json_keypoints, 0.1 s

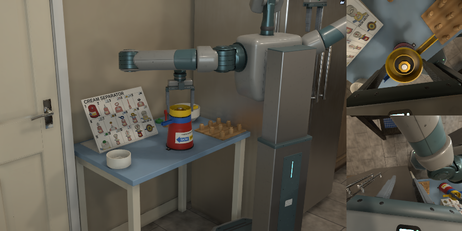R 132 -395 619, 0 0 -100, 0 100 0, 60. L 401 264 198, -1 -1 -100, -35 -94 1, 119. Base. Camera -1439 1388 883, 82 -48 -32, -51 -86 0
{"right": {"points": [132.4, -395.6, 738.7, 131.9, -435.2, 618.7, 131.9, -355.5, 618.8]}, "left": {"points": [402.0, 264.8, 318.4, 376.9, 199.0, 199.1, 425.7, 328.7, 197.7]}, "base": [0.0, 0.0, 0.000]}

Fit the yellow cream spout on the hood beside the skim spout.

{"right": {"points": [132.1, -395.9, 738.6, 131.8, -435.5, 618.6, 131.8, -355.8, 618.7]}, "left": {"points": [401.2, 264.7, 310.3, 377.5, 201.8, 190.9, 424.0, 325.3, 189.6]}, "base": [0.0, -0.1, 0.000]}
